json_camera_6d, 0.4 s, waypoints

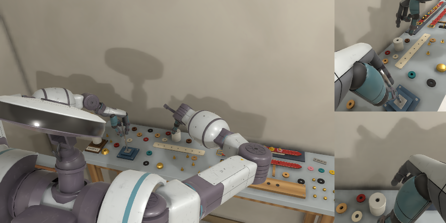R 69 81 1628, -28 61 74, 60 -48 63, 55, tips 22 6 153, 22 109 154, 9 55 93. L -232 111 1577, 23 91 34, -77 38 -51, 0, tips 22 -45 153, 24 -73 155, 9 -56 79. Camera 1934, -7 -82 -57
{"right": {"position": [0.069, 0.081, 1.628], "rotation": [-0.746, -0.624, 0.234, 0.603, -0.483, 0.635], "gripper": 0.055, "thumb": [0.022, 0.006, 0.153], "index": [0.022, 0.109, 0.154], "middle": [0.009, 0.055, 0.093]}, "left": {"position": [-0.232, 0.111, 1.577], "rotation": [0.597, 0.145, -0.789, -0.770, 0.382, -0.512], "gripper": 0.000, "thumb": [0.022, -0.045, 0.153], "index": [0.024, -0.073, 0.155], "middle": [0.009, -0.056, 0.079]}}

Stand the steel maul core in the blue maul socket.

{"right": {"position": [0.075, 0.103, 1.668], "rotation": [-0.746, -0.625, 0.230, 0.605, -0.489, 0.628], "gripper": 0.055, "thumb": [0.022, 0.006, 0.153], "index": [0.022, 0.109, 0.154], "middle": [0.009, 0.055, 0.093]}, "left": {"position": [-0.288, 0.056, 1.581], "rotation": [0.678, 0.099, -0.728, -0.688, 0.433, -0.582], "gripper": 0.016, "thumb": [0.022, -0.032, 0.153], "index": [0.023, -0.086, 0.155], "middle": [0.009, -0.055, 0.084]}}
